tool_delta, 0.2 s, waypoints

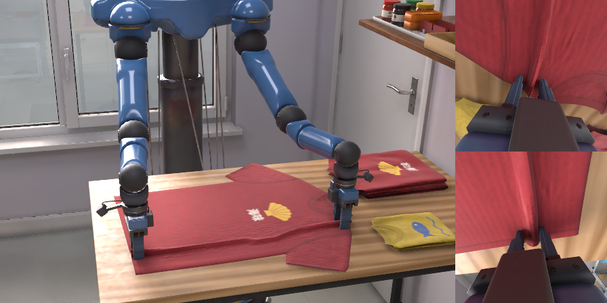R -241 929 1484, 0 100 0, 28 0 -96, 35. L 352 929 1658, 0 100 -1, -28 1 96, 35. Base. Camera 944, 0 39 92, 100 -1 0

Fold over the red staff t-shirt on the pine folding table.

R501500505500500500494 L500499504499500500494 B500500500
